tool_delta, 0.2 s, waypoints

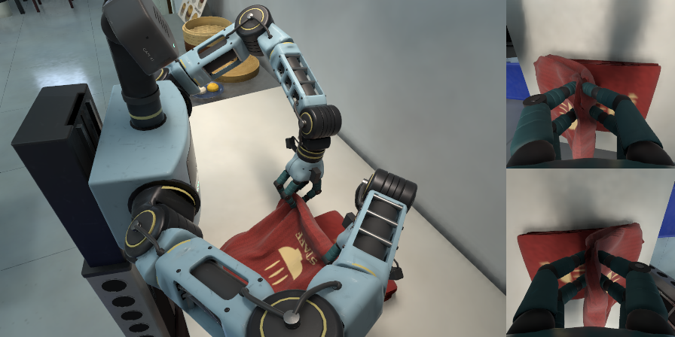R 179 614 351, -16 99 -7, -91 -17 -39, 4, tips 19 -7 128, 19 13 128, -19 13 128, -19 -6 127. L 98 614 556, -15 99 -6, 91 17 38, 2, tips 18 -5 127, 19 -23 130, -19 -16 128, -19 4 124. Base. Camera 1595, -1 68 73, 100 1 0

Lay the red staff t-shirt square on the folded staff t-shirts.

R501475518494500500496t500523486i500465476m500468479r500529479 L500525518506499499498t500478483i500541476m500531482r500478485 B500500500
